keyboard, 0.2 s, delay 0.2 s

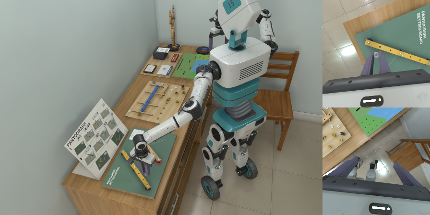R 345 1013 1784, 0 100 0, 88 0 47, 128. L -182 1243 880, 0 100 0, -87 0 50, 18. Base. Camera 1344, -5 66 75, 100 8 0

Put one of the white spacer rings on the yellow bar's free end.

L> d2 f9 s7 e1 x6
